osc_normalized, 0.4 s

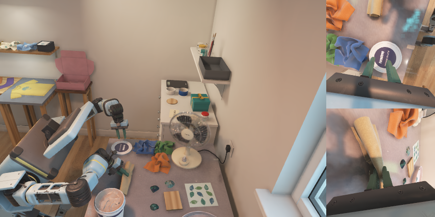R 590 10 30, 72 0 -70, 70 0 72, 12. L 521 272 117, 17 -13 -98, -99 1 -17, 32. Base. Camera 786 -988 1129, 0 86 -52, 100 3 6

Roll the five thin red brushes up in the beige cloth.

[0.006, 0.000, -0.015, 0.000, 0.000, 0.000, 0.84, 0.000, 0.000, 0.000, 0.000, 0.000, 0.000, 0.42, 0.000, 0.000, 0.000]
